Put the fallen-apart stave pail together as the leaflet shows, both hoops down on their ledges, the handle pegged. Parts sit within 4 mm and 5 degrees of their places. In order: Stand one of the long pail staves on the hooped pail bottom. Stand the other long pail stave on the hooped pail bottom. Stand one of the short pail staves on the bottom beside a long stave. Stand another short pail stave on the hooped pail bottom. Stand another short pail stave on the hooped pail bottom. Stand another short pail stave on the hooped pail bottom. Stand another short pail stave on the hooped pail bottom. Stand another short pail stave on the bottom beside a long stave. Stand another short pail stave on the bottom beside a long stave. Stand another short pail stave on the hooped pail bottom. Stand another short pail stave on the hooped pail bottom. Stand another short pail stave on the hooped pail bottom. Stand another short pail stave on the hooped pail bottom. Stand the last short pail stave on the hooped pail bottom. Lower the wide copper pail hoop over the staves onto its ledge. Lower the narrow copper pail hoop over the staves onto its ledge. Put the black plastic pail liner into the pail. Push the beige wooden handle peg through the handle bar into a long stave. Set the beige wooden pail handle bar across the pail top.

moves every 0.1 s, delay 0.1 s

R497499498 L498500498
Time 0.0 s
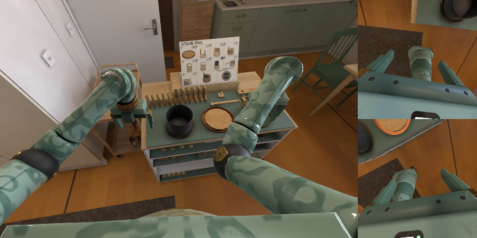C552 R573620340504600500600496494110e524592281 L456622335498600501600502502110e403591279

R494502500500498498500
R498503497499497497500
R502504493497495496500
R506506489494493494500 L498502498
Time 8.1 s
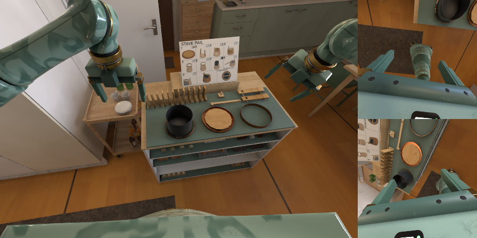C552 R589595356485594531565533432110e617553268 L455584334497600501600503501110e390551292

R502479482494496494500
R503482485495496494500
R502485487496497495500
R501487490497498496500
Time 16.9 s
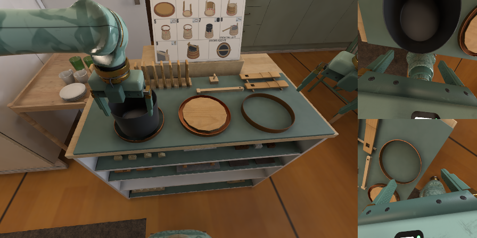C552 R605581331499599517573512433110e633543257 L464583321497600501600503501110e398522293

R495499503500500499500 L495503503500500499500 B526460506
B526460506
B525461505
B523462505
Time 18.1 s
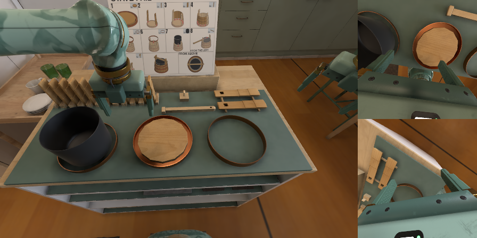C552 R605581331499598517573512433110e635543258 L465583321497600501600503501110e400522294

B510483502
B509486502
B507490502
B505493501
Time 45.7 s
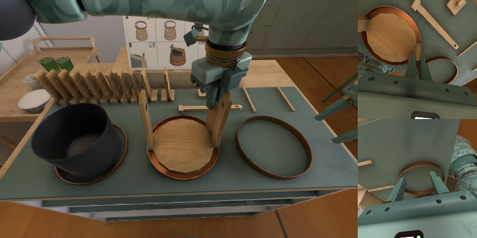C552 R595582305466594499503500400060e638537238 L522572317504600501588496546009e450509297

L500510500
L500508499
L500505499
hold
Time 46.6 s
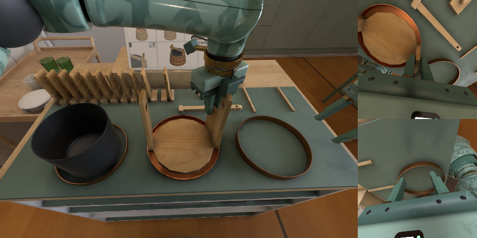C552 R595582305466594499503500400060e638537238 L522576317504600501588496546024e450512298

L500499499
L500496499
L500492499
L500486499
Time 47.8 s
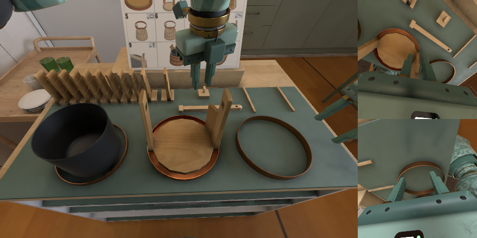C552 R595582305466594499503500400060e638537238 L512562328504600504594495533024e443508298

L460500549504514501500
L462503546504513501500
L466506540503511501500
L475510529503509502500
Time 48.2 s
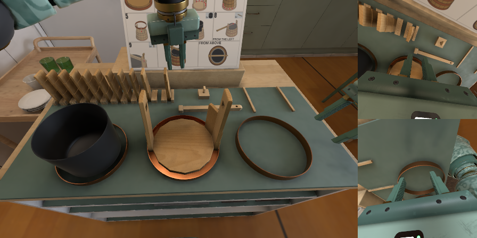C552 R595582305466594499503500400060e638536238 L496562349504600508599494514024e437515300

L487514516503507501500
L496513506502504501500
L499507501
hold
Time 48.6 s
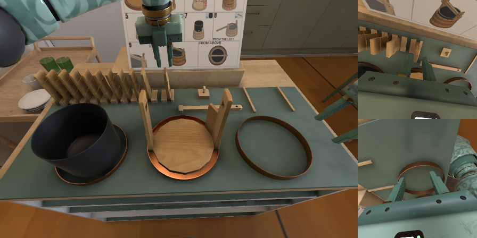C552 R595582305466594499503500400060e638536238 L489567357504599510600496504024e435521302

hold
L500506499501501500500
L500513499
L500518499
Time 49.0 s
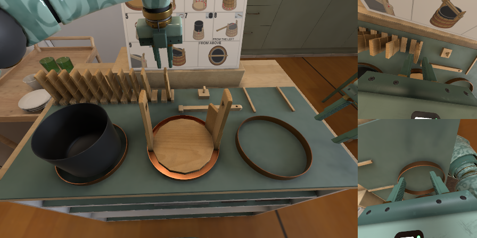C552 R595582305466594499503500400060e638537238 L489568357504599511600496503024e434521302

L500519499
L501513499
L500506500
L500501499
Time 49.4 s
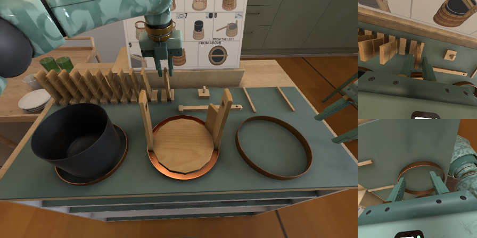C552 R595582305466594499503500400060e638537238 L489576357504599511600496503024e433525302

L500500499
hold
L500500500500500500476
hold
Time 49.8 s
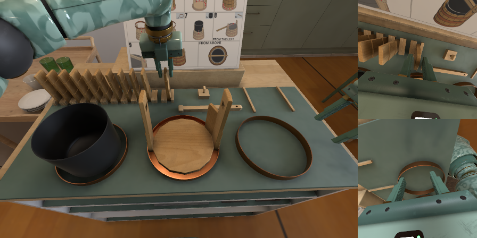C552 R595582305466594499503500400060e638537238 L489576357504599511600496503024e433526302

hold
hold
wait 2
L500495499
L500490499
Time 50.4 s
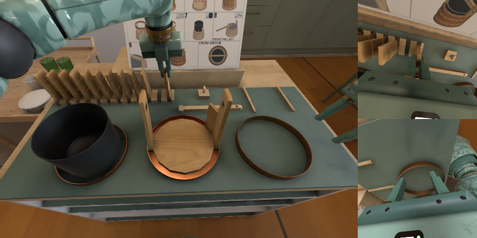C552 R595582305466594499503500400060e638537238 L489576357504599511600496502009e433526303

L500484499
L500480499500499500500
L502478498500495500500
L506478494500490500500
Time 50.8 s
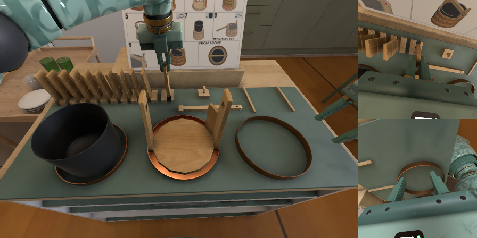C552 R595582305466594499503500400060e638537238 L489569357504599511600496504009e434523302

L516484485499484500500
L527489476499479500500
L536493468500475500500
L541495464500472500500
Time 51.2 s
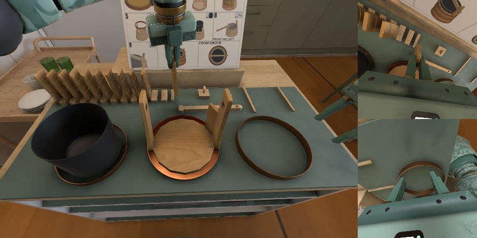C552 R595582305466594499503500400060e638537238 L498563350501599511596496529009e438516300

L543498462500471500500
L541500462500472500500
L534503466500475500500
L524506473500479500500
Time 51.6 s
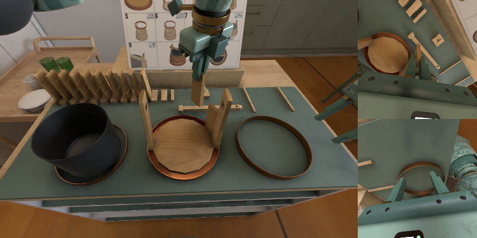C552 R594582305466594499503500400060e638537238 L515563334496599511576496565009e451508296

L512511481500485499500
L503512488500490499500
L499508494500494500500
hold
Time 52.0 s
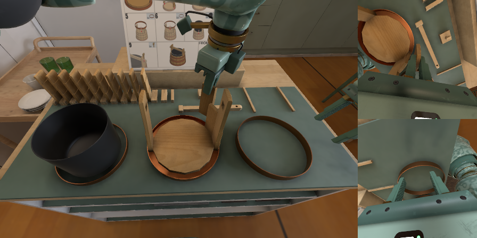C552 R594582305466594499503500400060e638537238 L519567327494599510562496578009e456505294

hold
L499499500
L498499499
L495501494
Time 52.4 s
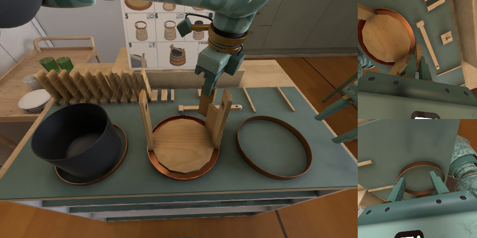C552 R595582305466594499503500400060e638537238 L519568327493599510560496580009e456505294

L492503488501501499500
L492503488
L494503492
L497503496
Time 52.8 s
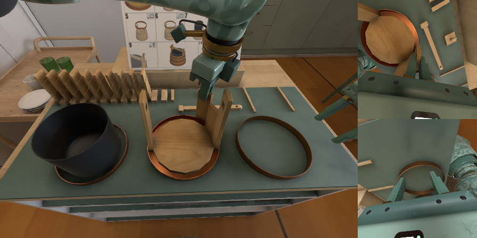C552 R595582305466594499503500400060e638537238 L517569323494599511561494579009e452503294

L499504499
L499505499
L500507499
L500509499
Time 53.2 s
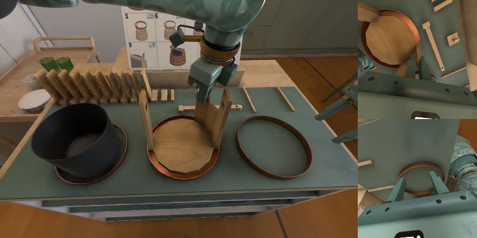C552 R595582305466594499503500400060e638537238 L516572323494599511561495579009e451504295

L500510500
L500508500
L500505500
hold
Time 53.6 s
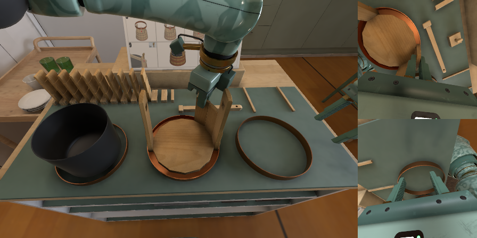C552 R595582305466594499503500400060e638537238 L516575323494599511561495579009e451506295

hold
hold
L500500499500500500515
hold
hold
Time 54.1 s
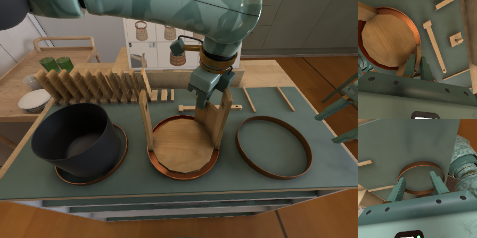C552 R595582305466594499503500400060e638537238 L516576323494599511561495579024e452506296

hold
L499496500
L499492500
L500485500
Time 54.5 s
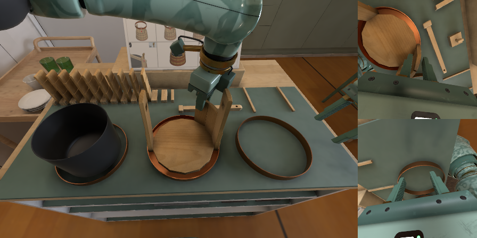C552 R595582305466594499503500400060e638537238 L516575323494599511561495579024e451506296

L500479499
L499477499499508501500
L497478501498521502500
L493483505497533502500
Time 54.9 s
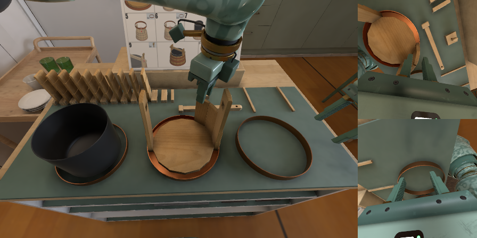C552 R594582305466594499503500400060e638537238 L516569323494599511562495578024e451503294

L487489509497540503500
L482493513497544503500
L480496514497545503500
L480498514497544503500
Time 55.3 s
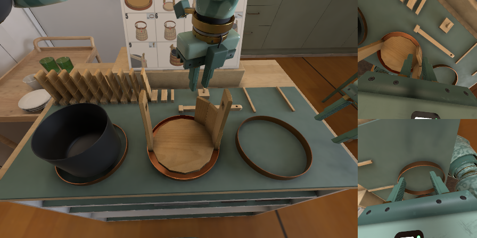C552 R595582305466594499503500400060e638537238 L511562326496600509595501531024e445507297

L480499514497544503500
L481499514497545502500
L480499514498545502500
L480499514498544502500
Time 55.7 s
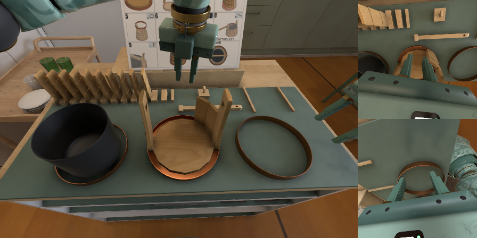C552 R595582305466594499503500400060e638537238 L503562332498600506594504467024e438515300

L480499514498544502500
L480500513498545502500e491522504
L480500513499545501500e492523504
L480500514499544501500e494521503
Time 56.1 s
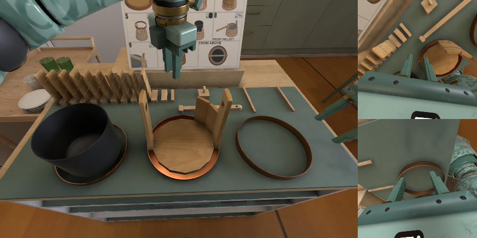C552 R595582305466594499503500400060e638536238 L494561338499600505555504416024e433524302

L480500514499544501500
L481500514499544501500e495511501
L481500514500545501500e494506500
L480501514500545501500e493504499
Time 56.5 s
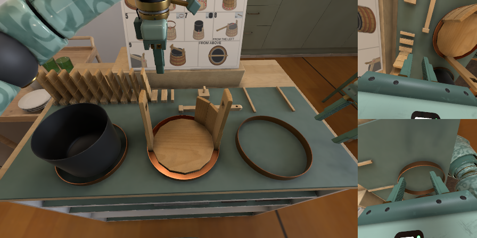C552 R595581305466594499503500400060e638536238 L486561345501600503493503400024e431531303

L480501514500544500500e493503499
R500500499 L480501514500544500500e494502499
L481502514500545500500e495502499
L481504513501545500500e496505500
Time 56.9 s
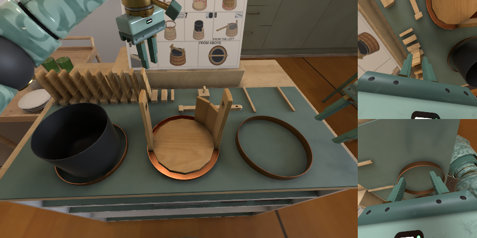C552 R595581305466594499503500400060e638536237 L478562351502600501434502425024e428533303

L482507512501544499500e496509500
L487510509501539499500e496510500
L493512504501532499500e497510501
L498510501500521500500e498508499
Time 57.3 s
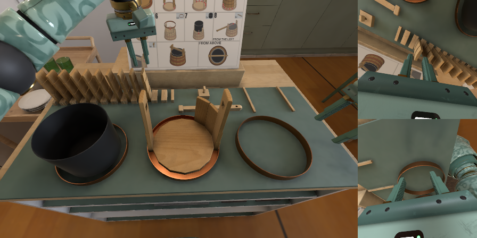C552 R595582305466594499503500400060e638536238 L471565356503600501402503478024e427536303

L500503499500510500500
L501500499
hold
hold
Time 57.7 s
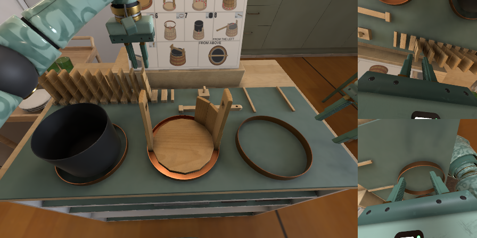C552 R595581305466594499503500400060e638536237 L470567356503600500400503498024e426537303

L500506499501499500500
L500512499
L500517499
L500518500
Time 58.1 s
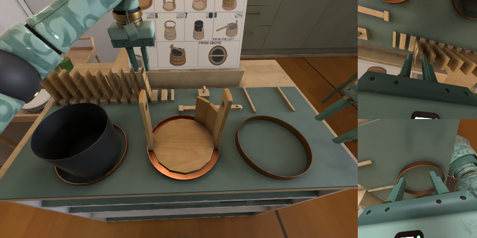C552 R595582305466594499503500400060e638536237 L470571356503600501400503497024e426540303

L500514499
L500507499
hold
hold
